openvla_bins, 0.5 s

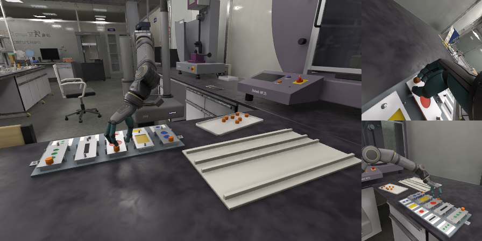R -184 63 582, -4 95 30, -74 17 -65, 24, tips 13 21 104, 18 59 105, 4 58 105. Base. Camera 1112, -1 -94 -35

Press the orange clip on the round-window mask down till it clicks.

128 138 132 128 128 128 78 128 128 128 128 128 128 128 129 129 128 128 128
